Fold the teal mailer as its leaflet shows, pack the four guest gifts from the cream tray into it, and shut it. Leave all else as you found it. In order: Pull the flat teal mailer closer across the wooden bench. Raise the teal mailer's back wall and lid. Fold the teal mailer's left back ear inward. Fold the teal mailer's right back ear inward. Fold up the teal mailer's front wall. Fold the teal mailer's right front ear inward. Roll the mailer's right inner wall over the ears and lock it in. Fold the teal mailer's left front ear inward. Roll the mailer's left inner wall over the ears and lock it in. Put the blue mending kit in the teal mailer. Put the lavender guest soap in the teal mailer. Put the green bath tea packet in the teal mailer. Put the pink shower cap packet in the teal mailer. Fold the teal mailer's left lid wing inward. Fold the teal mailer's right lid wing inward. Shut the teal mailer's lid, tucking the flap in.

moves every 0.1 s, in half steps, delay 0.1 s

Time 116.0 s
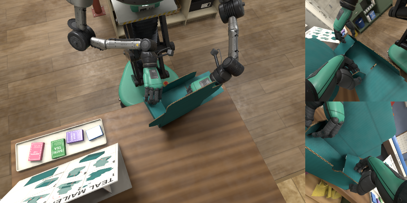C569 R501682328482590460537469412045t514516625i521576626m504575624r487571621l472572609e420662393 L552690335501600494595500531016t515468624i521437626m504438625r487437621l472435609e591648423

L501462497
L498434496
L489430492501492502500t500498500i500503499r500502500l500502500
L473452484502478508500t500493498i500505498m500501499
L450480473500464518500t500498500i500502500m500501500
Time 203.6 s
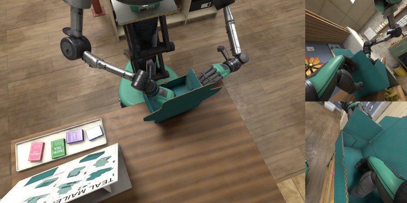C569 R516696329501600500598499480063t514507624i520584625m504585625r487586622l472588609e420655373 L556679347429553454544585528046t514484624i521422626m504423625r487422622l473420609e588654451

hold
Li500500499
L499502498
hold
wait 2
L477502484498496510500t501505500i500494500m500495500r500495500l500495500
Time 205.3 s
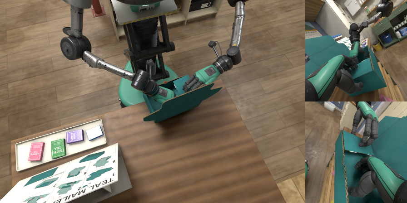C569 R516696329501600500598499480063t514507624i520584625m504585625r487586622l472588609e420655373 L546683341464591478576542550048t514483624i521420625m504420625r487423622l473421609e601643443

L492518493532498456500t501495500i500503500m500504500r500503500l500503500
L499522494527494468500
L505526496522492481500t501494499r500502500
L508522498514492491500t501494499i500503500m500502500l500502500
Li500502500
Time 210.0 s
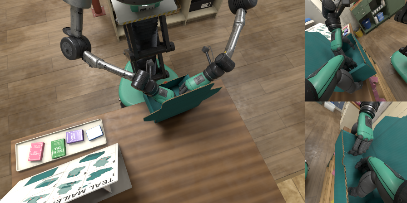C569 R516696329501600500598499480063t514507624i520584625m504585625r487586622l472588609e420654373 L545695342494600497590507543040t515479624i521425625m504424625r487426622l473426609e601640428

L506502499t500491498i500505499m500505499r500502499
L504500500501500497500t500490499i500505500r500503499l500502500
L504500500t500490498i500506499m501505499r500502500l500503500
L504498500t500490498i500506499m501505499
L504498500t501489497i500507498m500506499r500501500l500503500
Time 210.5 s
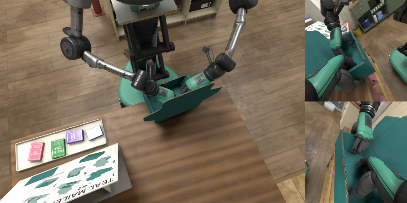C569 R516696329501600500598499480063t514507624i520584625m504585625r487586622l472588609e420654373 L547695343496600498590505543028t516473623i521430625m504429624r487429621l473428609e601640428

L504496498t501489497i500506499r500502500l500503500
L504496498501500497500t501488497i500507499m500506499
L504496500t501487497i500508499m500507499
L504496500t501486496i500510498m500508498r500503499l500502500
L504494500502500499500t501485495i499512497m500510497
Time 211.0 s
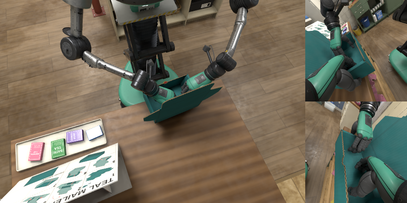C569 R516696329501600500598499480063t514507624i521584625m504585625r487586622l472588609e420654373 L547695343497600498590504543023t516469623i521431625m504430625r487430622l473432609e602639428

L504494500t502484495i499513497m501511497r500504499l500503500
L506492499501500497500t502483494i499514496
L505492497t502482494m501510497
L504490498t502481493i500513496m500510496r500502500l499502500
Lt502481493i500513496m500509497
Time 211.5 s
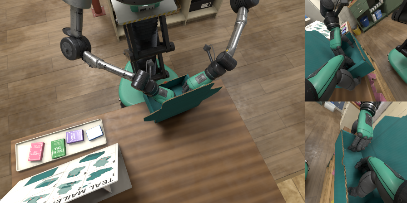C569 R516696329501600500598499480063t514507624i521584625m504585625r487586622l472588609e420654373 L548694344498600499591502542016t516466623i520435625m505434625r487433621l473435609e602639428

L503492496502500499500t502480493i500513496m500509497r500502500
Lt502479492i500513496m500509497r500502500l500502500
Lt502478491i500513496m500509497r500502500
Lt502478490i499513496m500509497r500502500l500503500
Lt502477490i499512496r500503500l500503500
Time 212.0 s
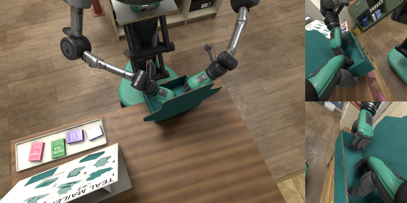C569 R516696329501600500598499480063t514506624i521584625m504585625r487586622l472588609e420654373 L549694344499600500591501542006t516462622i521441624m504440624r487436621l472438609e602638428

Lt503475488i499512495m500507497
L499494498498500501500t503473487i500513495m500508497r500503499l500502500
L502492499497500504500t503472486i500514495m500509497r501503499
L504492498498498505500t504471486l501502500
L504492500498498505500i499516494m501510496
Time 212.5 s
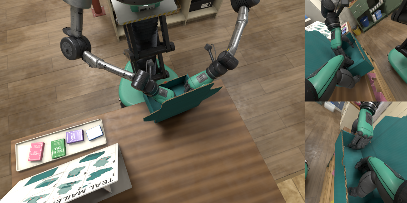C569 R516696329501600500598499480063t514506624i521584625m504585625r487586622l472588609e420654373 L549693344497600498591503542004t516461623i521442624m504441624r488440620l472440609e603638429

L507492501498500505500t503470485i499517493m501511495r500502500l501503499
Lm501512495
L506494499499498503500
Li497518492r500503499
hold
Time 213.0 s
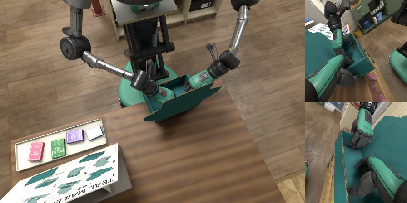C569 R516696329502600500598498481063t514507624i521584625m504585625r487586622l472588609e419654373 L549693344494600497590507542003t516460623i523442625m504441625r488440621l473440609e603638430

hold
L505500497501500497500
L505504497
L505508497502498495500
L503510496504498494500
L503514496504498494500
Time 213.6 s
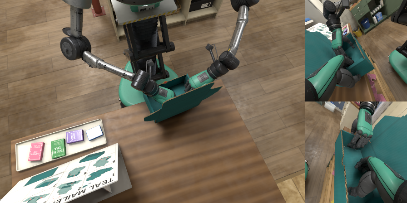C569 R516696329501600500598499481063t514507624i521585625m504585625r487586622l472588609e420654373 L549693344495600498591506542003t516460623i522442625m504441625r488440621l473440609e603638430

L504516498502498495500
L504516498
hold
L505516497504500498500
hold
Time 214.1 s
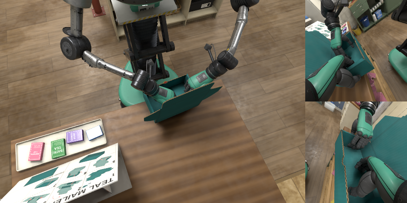C569 R516696329501600500598499480063t514507624i521585625m504585625r487586622l472588609e420654373 L549694344498600498590503542003t516461623i522443625m504442625r488440621l473440609e603638429

hold
hold
L504516498t501484494i499509497m500506498r500501500l500501500
L501514497t500499500i500501500m500501500r500500501l500499500
Lt500501500i500499500m500499500r500499500
L501512497t500501500i500498500m500498500r500498500l500498500
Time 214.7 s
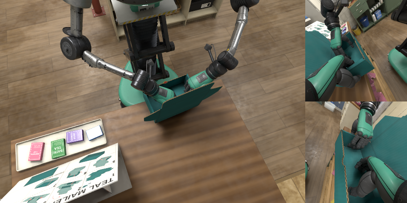C569 R516696329501600500598499480063t514507624i521585625m504585625r487586622l472588609e420654373 L549694344498600498591502542005t517462624i522442625m504442625r488440621l473440609e603638429

L499508498t500501500i500498500m500497500r500497499l500497500
L497500499t500499500i500500499m500500499r500499500l500499500
L497496499t500506500i500495500m500495500r500494500l500494500
L499490498t499511499i500491500m500493500r500492501l500492500
L500476500501500497500t499513500i499491501r500493501
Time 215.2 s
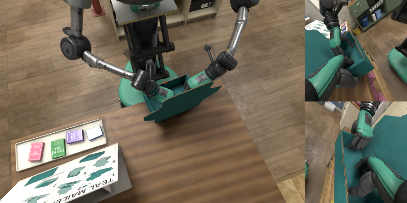C569 R516696329501600500598499480063t514507624i521584625m504585625r487586622l472588609e420654373 L549694344498600499591502542010t516465624i522440624m504439625r488437621l473437609e602639429

L500460500t499505500i499498500m500498500r500500501l500498500
L501450502t500503501i499498501m500497501r500499500l499497500
L500446500502500499500m500498500
L504446500503500501500
L509446500500500504500i500499500m500499500l500499500
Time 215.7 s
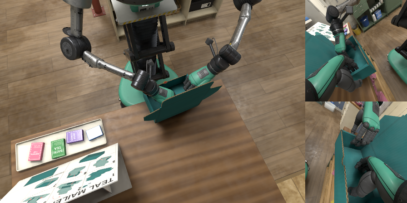C569 R516696329501600500598499480063t514507624i521584625m504585625r487586622l472588609e420654373 L549684345500600499591500543029t515476624i521432626m504431625r488431621l472429609e605635429

L514462502498500505500
L518482505497500508500
L515502504497500508500
L512514503
L506522499499500503500
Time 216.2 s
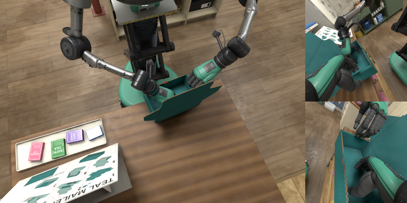C569 R516696329501600500598499480063t514507624i521584625m504585625r487586622l472588609e420654373 L552676346495600497590506543030t515476624i521431626m504431625r488430621l473428609e608632432

L503524496
L500522496
L503526496
L504528498
Lm500497503
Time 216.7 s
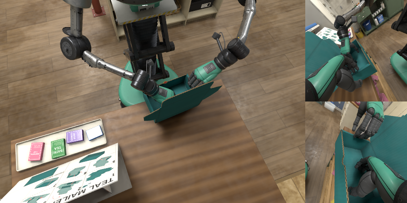C569 R516696329501600500598499480063t514507624i521585625m504586625r487586622l472588609e420654373 L552679346493600495590508542029t515476624i521430626m504433623r488430621l473428609e607633433

L506524499
L506524499m500496505
hold
Lm499495505
Lm499494506
Lm499493506
Lm499493507
L507526501m499492507
L508530503507498497500m499491506
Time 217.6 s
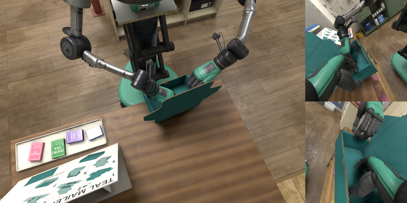C569 R516696329501600499598499480063t513508624i521585625m504586625r487586622l472588609e420654373 L551679346492600494590509542029t515476624i521430626m504433623r488430621l473428609e607633433

L508526503
L506518504m499490506
L504502500
L501478497
R496526502 L505460497499496503500t500505500i500497500m501499498r500495500l500495500
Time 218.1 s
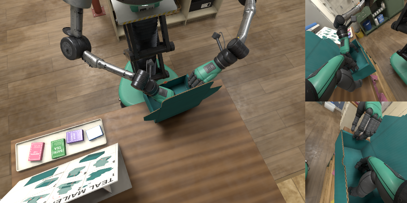C569 R516696329501600500598499480063t514507624i521585625m504585625r487586622l472588609e420655373 L552680347493600496590508543035t515476624i521428626m503424630r488430621l473428609e608633434

R495524503 L513462500494492510500t500508500i500493500m501499496r500492500l500492500
R496522500 L526474503485482520500m501499496
R497520499 L540482505478472533500m500499497
R499518494501502497500 L552486511472464540500
R503518483499504498500 L556490511471458542500m500500499
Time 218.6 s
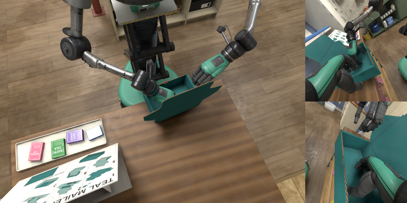C569 R516696329501600500598499481063t514507624i521584625m504585625r487586622l472588609e420654373 L556671347482597486583523551046t515483624i521423626m504422626r488423621l473420609e611628443

R507518472499506498500 L555494509477454535500
R511518462499508498500t499507500i500499500 L552500507485452525500
R513518456499508498500t497513500i500498500m500499500 L545502507492452515500
R513518456499508498500t497516500i500497500m500498500 L539504508493450508500
R512518464499508498500t497514500 L536502510493448503500
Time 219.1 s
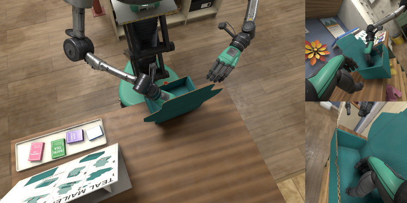C569 R519696323501600500597499476065t519504624i521583625m504585625r487586622l473587609e424654371 L568669350469585458550552570046t515484624i521423626m504422625r488422621l473420609e613618464

R507518472t497509500i500499500m500499500 L536502510494444501500
R505518482499504498500t497505500i500501500m500501500 L536502510496444500500
Rt498502500 L535502508498444501500
R499514494t498500500i500502500 L536500505502444504500
R496508497 L537500504507440506500e513474476
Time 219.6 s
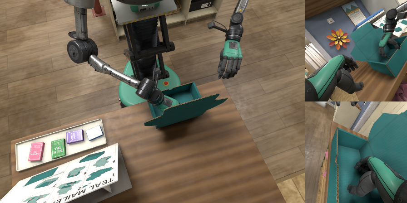C569 R521696318501600500596499471057t517511624i521582625m504584625r487586622l474587609e428654369 L578668352491582444513557581046t515484624i521423626m504422625r488422621l473420609e613609471

R498496496t498499500 L537500504515438504500e512490474
R498478496i500502500 L540498505521440503500
R496456497m500501500 L541498507526454503500
R494440501499506498500t499498500i500502500 L542498509527474501500e514468473
R493438503500510500500 L542498509526492499500e525400450
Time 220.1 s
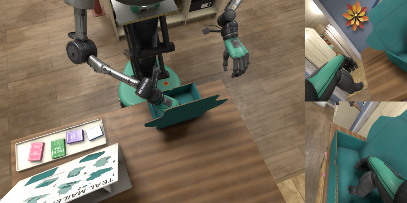C569 R520692317501600500596499471059t515510624i521584625m504584625r487586622l473588609e427653368 L588668354513589456469546583046t515484624i521423626m504422625r488422621l473420609e615608466

R493446503500512500500 L538498506522506501500e521354437
R492454502500510500500 L537498504524514504500e506362451
R490456502500510500500 L536498505525518506500
R489452505502512499500 L538498506528522509500
R489442505500516500500 L544496508532528511500
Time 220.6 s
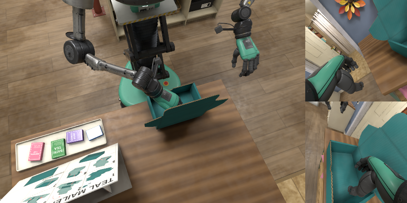C569 R518679318502600499593498463061t515509624i521585625m504585625r487586622l473588609e425652367 L598668356510596475472527592046t515484624i521423626m504422625r488422621l473420609e617581455

R491452504500512500500 L537494504529524511500
R496474500501506502500 L520496500
L504500498505504502500
hold
R502500504500500500500
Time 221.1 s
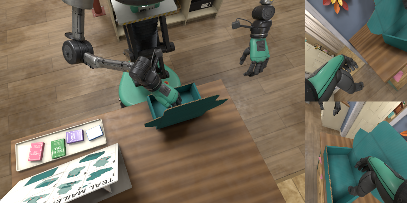C569 R517670318501600499589498455061t515509624i521585625m504585625r487586622l473588609e425651365 L604667358501600492485508599046t515484624i521423626m504422625r488422621l473420609e612562445

R499500503
hold
hold
hold
L499498503
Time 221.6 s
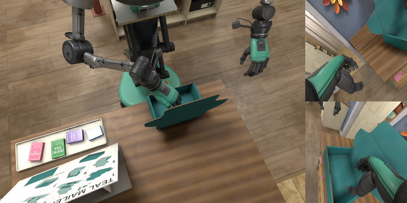C569 R517670319502600499589498455061t515509624i521585625m504585625r487586622l473588609e424651366 L604667358501600492485508599046t515484624i521423626m504422625r488422621l473420609e612562445

hold
hold
R500500500 L500498500
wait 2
R457500494500510500500
R410500487500520500500
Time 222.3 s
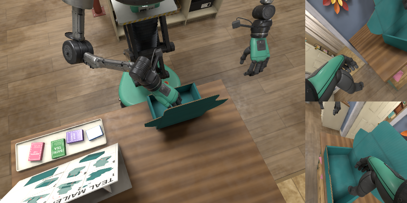C569 R517670319501600499589498455061t515509624i521585625m504585625r487586622l473588609e424651366 L604667358501600492485508599046t515484624i521423626m504422625r488422621l473420609e612562445

R369500480500528500500
R357500479501530502500
R352500472501532502500
R354502467501534502500e413466554
R354508454503536501500e429466551
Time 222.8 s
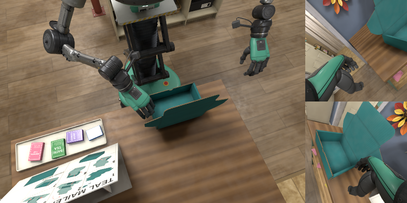C569 R487670314501600499577498437061t515509624i521585625m504585625r487586622l473588609e402646376 L604667358501600492485508599046t515484624i521423626m504422625r488422621l473420609e612562445

R356518442504538503500
R360530433502540504500
R369540433502538504500
R389544442501530502500
R407544453499522503500
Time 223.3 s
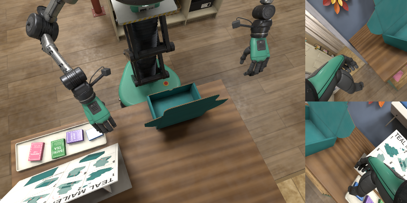C569 R453675299500600501553500415061t515509624i521585625m504585625r487586622l473588609e389640386 L604667358501600492485508599046t515484624i521423626m504422625r488422621l473420609e612562445

R431544466499514503500
R449540476499508503500
R472526487
R489510496500502500500
hold
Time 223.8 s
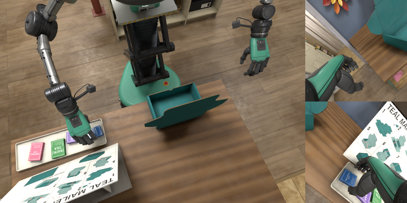C569 R436684290499600501543501410061t515509624i521585625m504585625r487586622l473588609e388640387 L604667358501600492485508599046t515484624i521423626m504422625r488422621l473420609e612562445

hold
hold
R504520498
R504540498
R504550498
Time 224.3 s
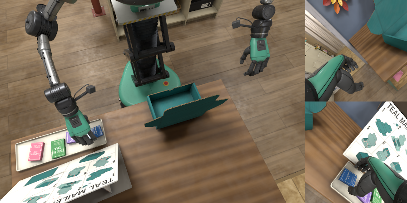C569 R436685290500600500543501410061t515509624i521585625m504585625r487586622l473588609e388640388 L604667358501600492485508599046t515484624i521423626m504422625r488422621l473420609e612562445

R502544499
R500530500
R501516502
hold
R500502500500502500500
